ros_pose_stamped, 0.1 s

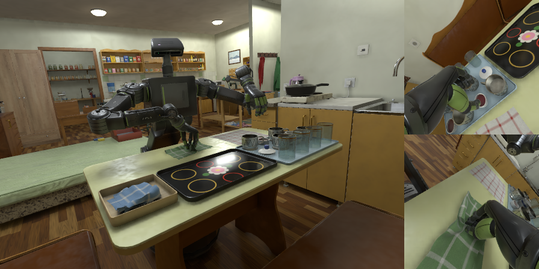R 298 -32 16, 2 0 -100, -20 98 -1, 0, tips 16 38 125, 23 51 126, 4 50 126, -12 47 122, -27 49 110. L 471 248 170, -1 0 -100, -100 8 1, 43, tips 14 -18 124, 21 -76 125, 4 -76 125, -12 -77 121, -28 -79 109. Base. Camera 1251 -476 328, -85 47 -23, 50 87 -7
right_pose: {position: {x: 0.2977, y: -0.0320, z: 0.0158}, orientation: {x: -0.102, y: 0.995, z: -0.003, w: 0.008}}
right_gripper: {position: 0.0000}
right_thumb: {thumb_x: 0.0163, thumb_y: 0.0378, thumb_z: 0.1252}
right_index: {index_x: 0.0232, index_y: 0.0506, index_z: 0.1258}
right_middle: {middle_x: 0.0042, middle_y: 0.0502, middle_z: 0.1256}
right_ring: {ring_x: -0.0122, ring_y: 0.0471, ring_z: 0.1219}
right_little: {little_x: -0.0271, little_y: 0.0492, little_z: 0.1096}
left_pose: {position: {x: 0.4714, y: 0.2480, z: 0.1702}, orientation: {x: 0.679, y: -0.734, z: -0.002, w: 0.003}}
left_gripper: {position: 0.0433}
left_thumb: {thumb_x: 0.0144, thumb_y: -0.0179, thumb_z: 0.1241}
left_index: {index_x: 0.0211, index_y: -0.0762, index_z: 0.1251}
left_middle: {middle_x: 0.0037, middle_y: -0.0762, middle_z: 0.1253}
left_ring: {ring_x: -0.0125, ring_y: -0.0768, ring_z: 0.1213}
left_little: {little_x: -0.0277, little_y: -0.0789, little_z: 0.1090}
base: {forward: 0.0000, left: 0.0000, turn_left: 0.000}

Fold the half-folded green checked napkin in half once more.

right_pose: {position: {x: 0.2967, y: -0.0320, z: 0.0149}, orientation: {x: -0.101, y: 0.995, z: -0.003, w: 0.006}}
right_gripper: {position: 0.0004}
right_thumb: {thumb_x: 0.0174, thumb_y: 0.0592, thumb_z: 0.1173}
right_index: {index_x: 0.0203, index_y: 0.0385, index_z: 0.1207}
right_middle: {middle_x: 0.0047, middle_y: 0.0448, middle_z: 0.1232}
right_ring: {ring_x: -0.0122, ring_y: 0.0476, ring_z: 0.1218}
right_little: {little_x: -0.0270, little_y: 0.0492, little_z: 0.1096}
left_pose: {position: {x: 0.4713, y: 0.2480, z: 0.1702}, orientation: {x: 0.679, y: -0.734, z: -0.002, w: 0.003}}
left_thumb: {thumb_x: 0.0146, thumb_y: -0.0179, thumb_z: 0.1241}
left_index: {index_x: 0.0211, index_y: -0.0763, index_z: 0.1251}
left_middle: {middle_x: 0.0038, middle_y: -0.0756, middle_z: 0.1253}
left_ring: {ring_x: -0.0124, ring_y: -0.0767, ring_z: 0.1213}
left_little: {little_x: -0.0277, little_y: -0.0787, little_z: 0.1090}
